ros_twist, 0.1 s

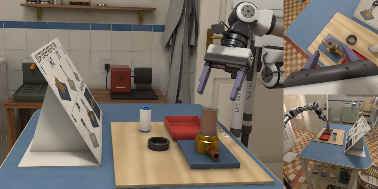R 788 -96 171, 57 -10 -82, -14 -99 2, 76. Base. Camera 1633 107 371, -87 -43 -24, -45 89 3

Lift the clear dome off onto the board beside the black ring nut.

twist: {linear: {x: 0.000, y: 0.002, z: -0.004}, angular: {x: 0.03, y: 0.01, z: -0.01}}
gripper: {position: 0.077}
cmd_vel: {linear: {x: 0.000, y: 0.000}, angular: {z: 0.00}}
